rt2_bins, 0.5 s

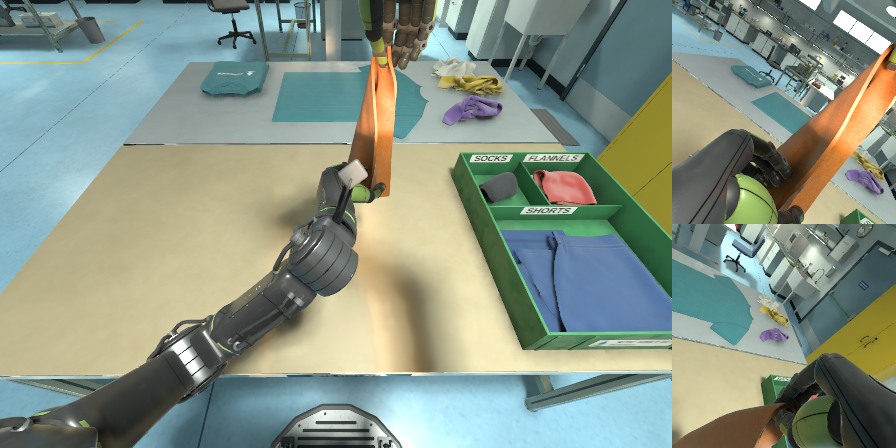R 541 -68 1281, 14 -10 -99, 83 -53 17, 0, tips 16 48 121, 20 58 126, 4 55 125, -13 50 122, -27 53 109. L 480 -59 1105, 61 -71 -35, -76 -65 0, 29, tips 15 -25 124, 21 -69 125, 4 -70 125, -13 -70 121, -28 -72 109. Base. Head 0 50. Camera 100 0 1439, 64 0 -77, 0 -100 0

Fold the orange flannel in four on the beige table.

0 128 128 128 128 128 128 255 128 128 128 128 128 128 128 128 128 128 128 128 128 128 128 128 129 128 128 128 128 177 128 128 128 128 128 128 128 128 128 128 128 128 128 128 128 128 128 128 128 128
